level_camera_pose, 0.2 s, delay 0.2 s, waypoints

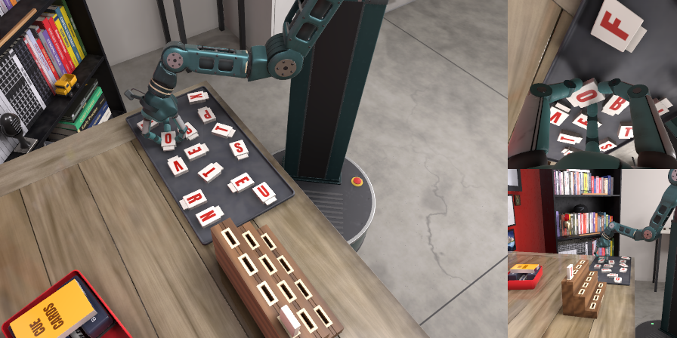R -253 817 750, 0 100 0, 79 0 62, 34, tips 0 -27 152, 16 9 148, -27 15 152. Base. Camera 1587, -1 79 61, 100 1 0
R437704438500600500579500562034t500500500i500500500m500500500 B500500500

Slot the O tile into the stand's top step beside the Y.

R437699438500600500579500561020t500527487i480489487m533481480
